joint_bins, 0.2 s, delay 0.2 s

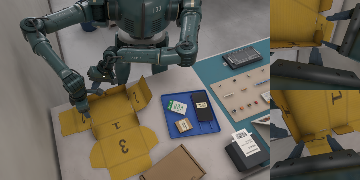R joints 105 49 -111 95 -81 81 -65, 485 -260 77, -1 -1 -100, 94 33 -2, 77. L joints 93 -8 -96 91 66 -58 130, 398 -233 98, 33 -49 -81, 27 -77 58, 0. Torso joints 308. Base. Camera 864 -18 865, -52 -2 -86, -2 100 -1

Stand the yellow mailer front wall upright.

132 128 131 127 131 133 127 177 122 127 124 126 121 130 131 0 128 128 128 128
